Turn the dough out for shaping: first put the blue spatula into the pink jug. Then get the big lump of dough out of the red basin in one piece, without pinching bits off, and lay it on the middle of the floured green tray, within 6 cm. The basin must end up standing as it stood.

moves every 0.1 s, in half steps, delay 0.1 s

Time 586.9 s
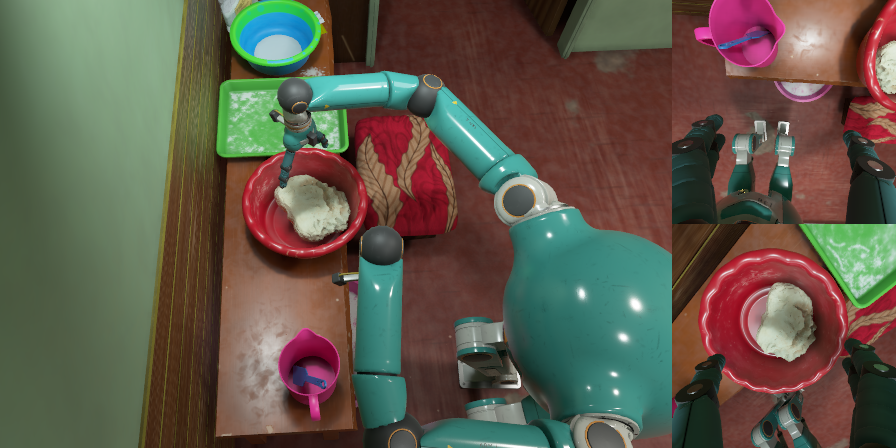C562 R473785440500600500559500581126t500425646i512574647m488574647e542749457 L514773347502600500492500600126t500575645i512426647m488426647e517732275

R500538500e497540505 L500536500e487548503
R500540500e497542505 L500540500e487552503
R500538500e497542505 L500538500e487552503
R500536502e499540506 L500536500e487548503
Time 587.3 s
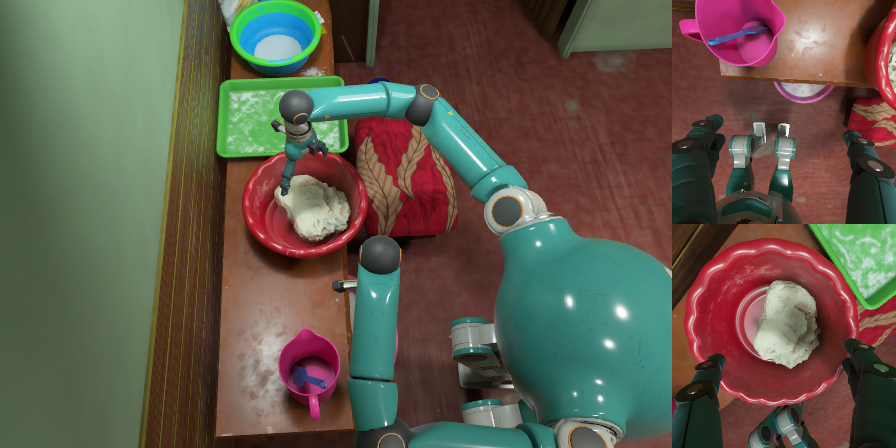C562 R473794440500600500559500581126t500425646i512574647m488574647e542758458 L514782347502600500492500600126t500575645i512426647m488426647e514743275

R502530500e499540506 L500532500e486546505
R502522500e497540505 L500524500500500502500e486544507
Re497524503 L502510500e493528504
R500500500500500502500
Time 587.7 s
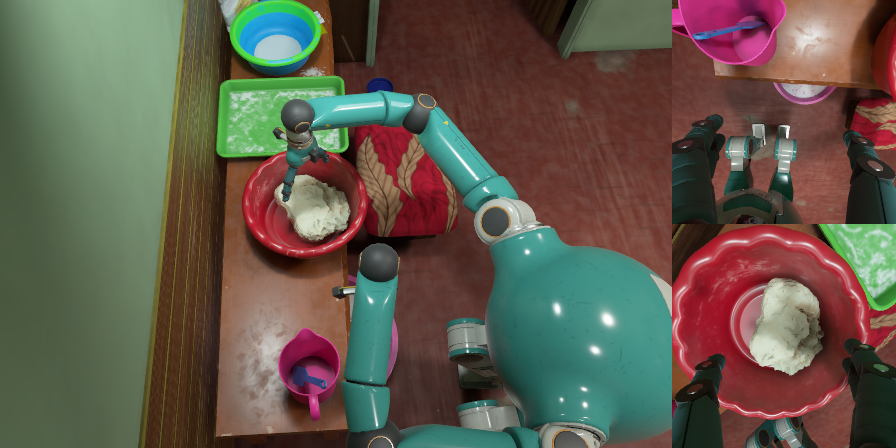C562 R473800440500600500559500581126t500425646i512574647m488574647e541766459 L514788347501600500493500600126t500575645i512426647m488426647e511752276

hold
hold
R500504500
hold
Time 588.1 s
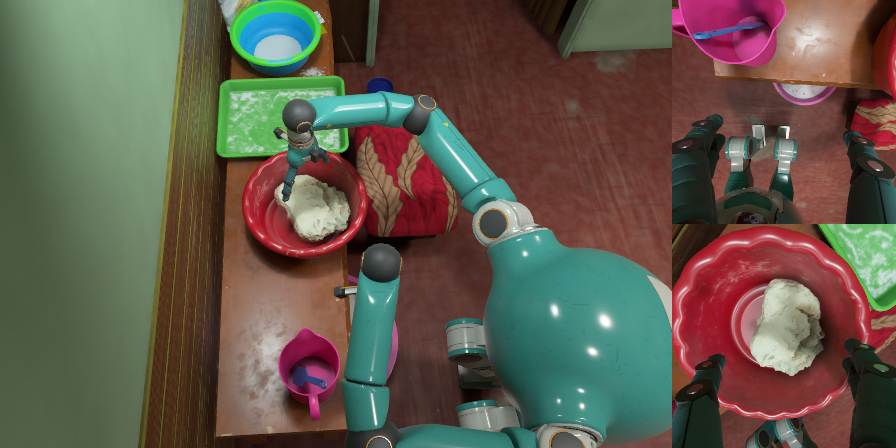C562 R473800440499600500559501581126t500425646i512574647m488574647e542765459 L514788347501600500493500600126t500575645i512426647m488426647e511752276

Rt500497498i500503498m500503498
Rt500489493i500511494m500511494
Rt500480486i500521488m500521488
Rt500477482i500525484m500525484
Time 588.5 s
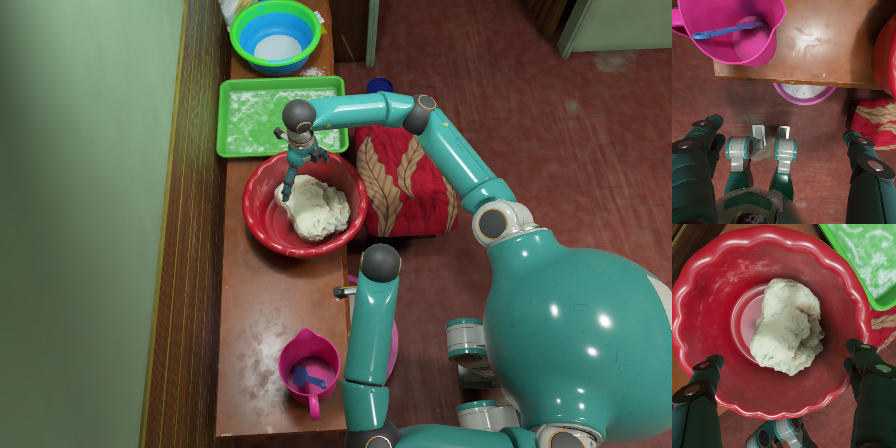C562 R473800440499600500559500581126t500419642i512579644m488579644e542765459 L514788347501600500493500600126t500575645i512426647m488426647e511752276

Rt500482485i500519486m500519486 L500500500
Rt500490491i500511491
hold
hold
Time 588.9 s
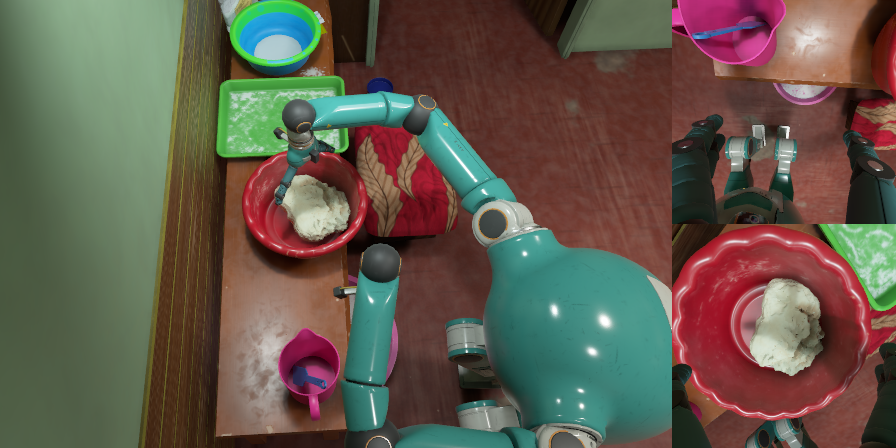C562 R473800440499600500559500581126t500399626i512600630m488600630e542765459 L514788347501600500493500600126t500575645i512426647m488426647e511752276

R503524497500496500500t500501501i500498501m500499500
R506548493500492498500m500498501
R510568492500490498500t500505504i500496503m500496503
R511582488500488500500t500502502i500501500m500502499
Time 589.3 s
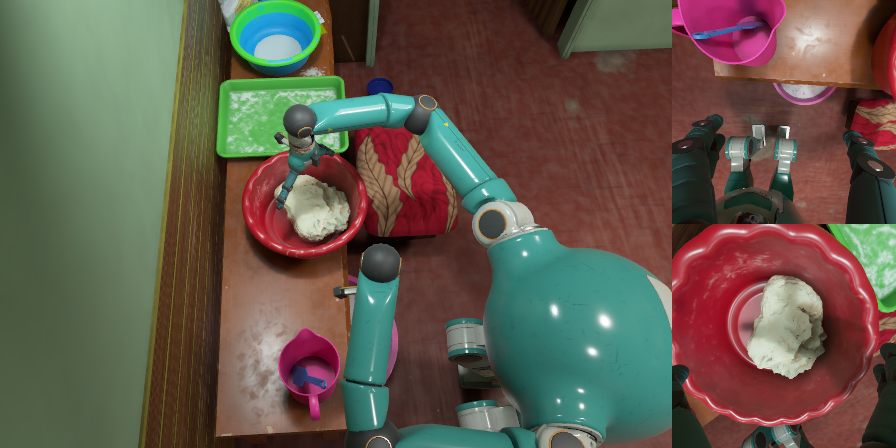C562 R474805439500600500556500583126t500399626i512599631m488597632e543766460 L514787347501600500493500600126t500575645i512426647m488426647e511752276

R512586491500488500500i500501499
R510584494498490500500i500501499
R505576497498494500500
R502568499
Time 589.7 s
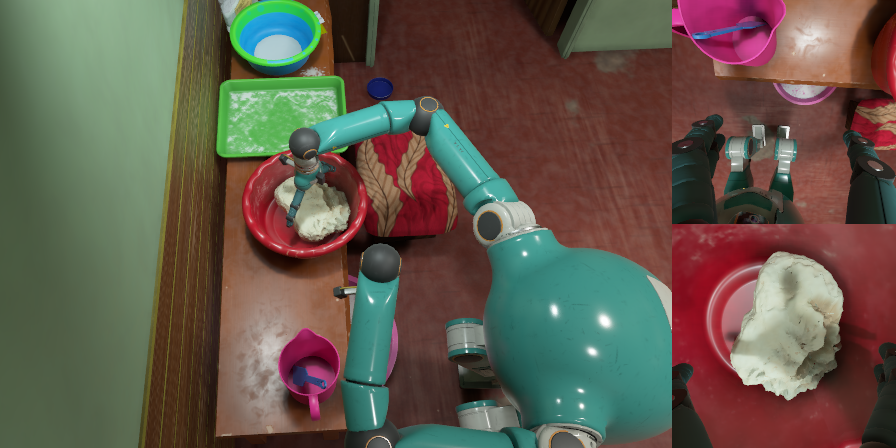C562 R476823438501600500549499587126t500401628i512599631m488599631e546769462 L514787347501600500493500600126t500575645i512426647m488426647e511752276

R500556498
R500546498
R500536500
R500528500m500504497
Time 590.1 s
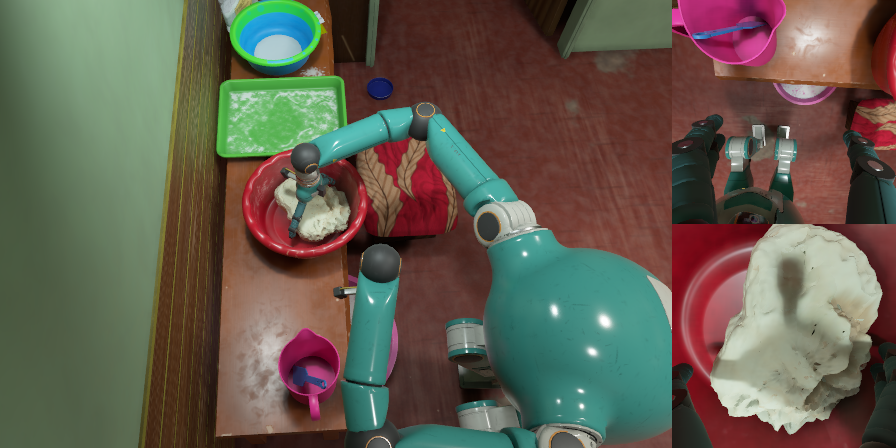C562 R476836436501600500548499588126t500401628i512598631m488596633e545775461 L514788347501600500493500600126t500575645i512426647m488426647e511752276

R500524500
R500524500t500504504i500495503m500498501
R501520502t500512510i500487509m500489507
Rt500512510m500488508
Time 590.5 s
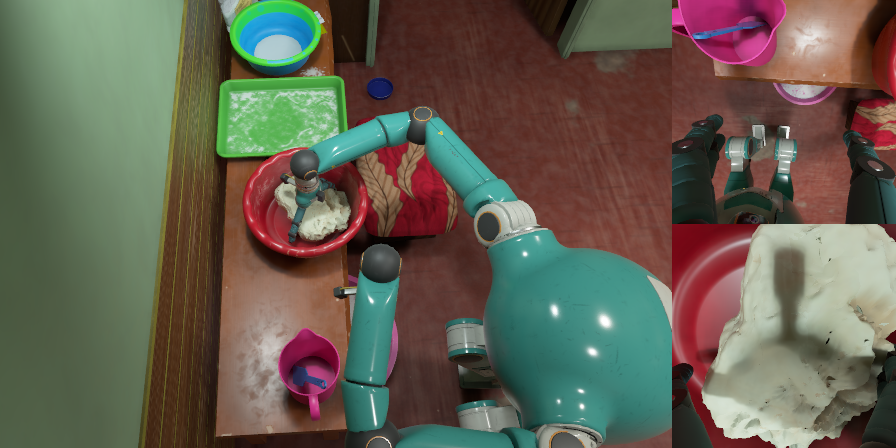C562 R475839436501600501548498588126t500402629i512598631m488598632e545777461 L514787347501600500493500600126t500575645i512426647m488426647e511752276

R503512503t500513510i500488508m500497502
R502510500t500513508m500502498
R502508500t500514508i500504497m500503498
R503508503t500508504m500501500
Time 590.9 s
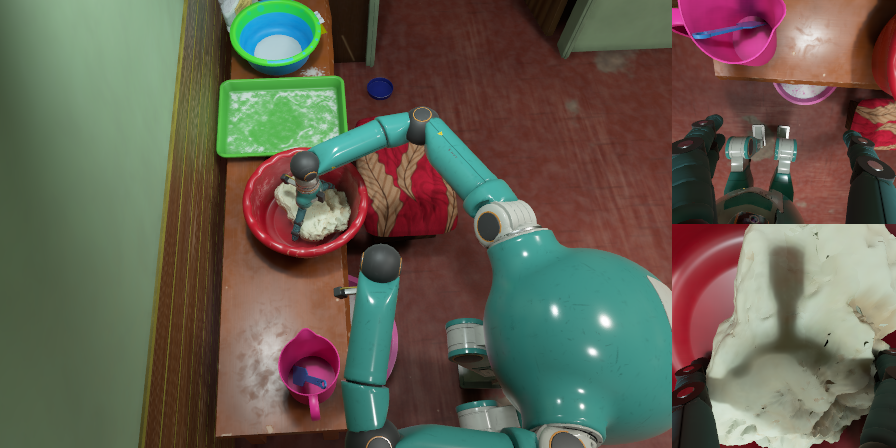C562 R475840436501600502548498588126t500416641i512592636m488595633e545777461 L514788347501600500493500600126t500575645i512426647m488426647e511752276

R503506505t500508503i500497501m500494503
R504504507t500516505i500488507m500487507
Rt500523507i500483509m500482509
R503504505t500522507i500485508m500483509
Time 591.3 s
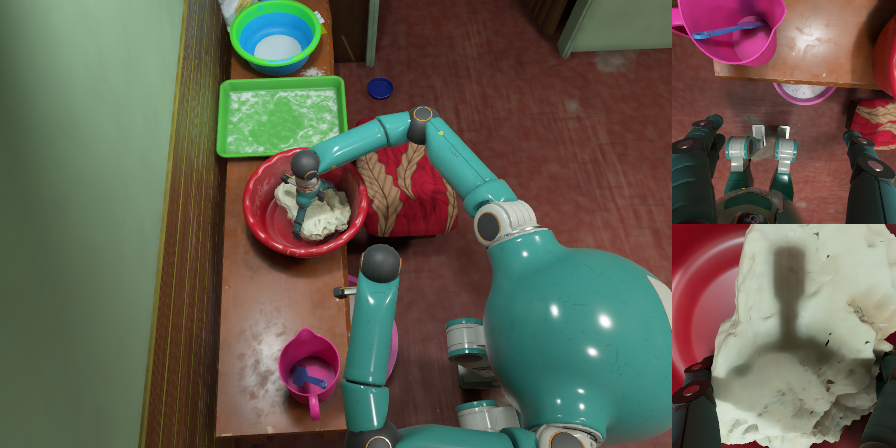C562 R476840437501600501548498588126t500422643i512593634m488593634e545777461 L514788347501600500493500600126t500575645i512426647m488426647e511752276

R503502505t500520506i500485507m500484508
Rm500485507
R503504503t500516504i500488506m500485507
R503504503i500488506
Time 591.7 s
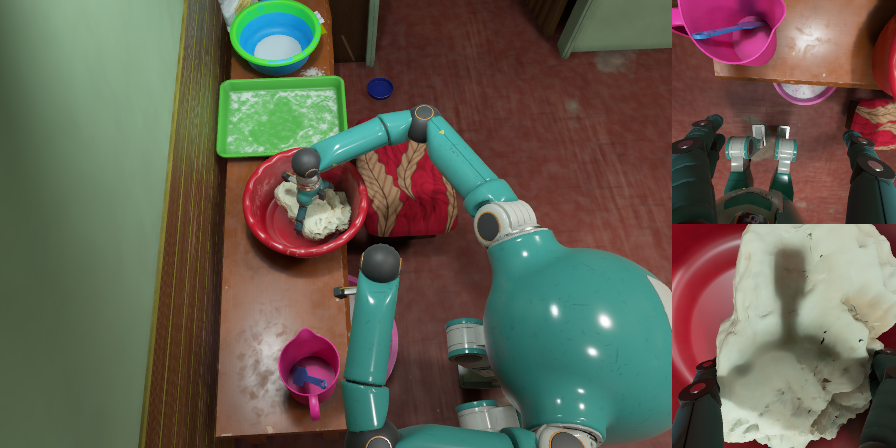C562 R476839437501600501548499588126t500432647i512586638m488587637e546776461 L514787347501600500493500600126t500575645i512426647m488426647e511752276

R503504505t500516503m500486506
Rt500516504i500488505m500486507
R503504505i500488505
Rt500515504i500488505m500486507
